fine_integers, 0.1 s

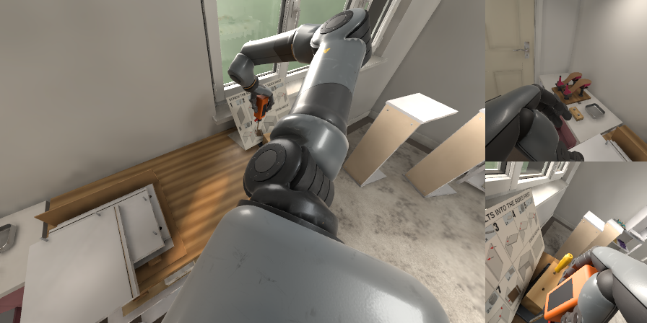R 319 -736 1053, 4 -6 -100, -62 -79 3, 34, tips 2 22 121, 26 69 125, 6 76 125, -14 68 121. L 522 168 1137, 52 -48 -71, -68 -74 0, 49, tips 17 -14 124, 27 -80 125, 6 -80 125, -16 -81 121. Base. Head -64 49. Camera 84 -71 1486, 28 -59 -76, -90 -43 0
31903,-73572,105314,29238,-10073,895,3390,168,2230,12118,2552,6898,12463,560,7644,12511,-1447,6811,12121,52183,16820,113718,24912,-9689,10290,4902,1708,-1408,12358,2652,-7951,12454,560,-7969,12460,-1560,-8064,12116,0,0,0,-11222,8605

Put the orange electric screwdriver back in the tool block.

28347,-77297,105309,28592,-11553,754,1945,1162,5503,11159,2459,4965,11866,560,6323,12145,-1445,6585,12078,52167,16877,113711,24912,-9682,10294,4909,1713,-1413,12373,2626,-7974,12455,560,-7988,12464,-1594,-8089,12115,3,0,2,-11207,8605
